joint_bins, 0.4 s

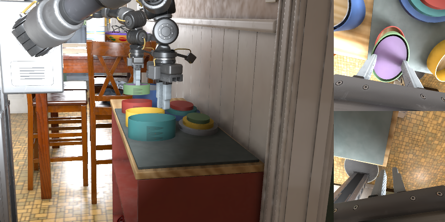R joints 126 48 -121 131 -73 16 -34, 409 -321 206, 0 0 -100, 40 -92 0, 15. L joints 117 54 -123 114 -73 10 -35, 462 391 153, 0 0 -100, -3 -100 0, 58. Torso joints 676. Base. Camera 134 -1386 451, 25 94 -23, 97 -25 2

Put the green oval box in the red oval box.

128 129 128 128 128 128 128 36 97 126 125 120 147 104 124 143 128 128 128 128
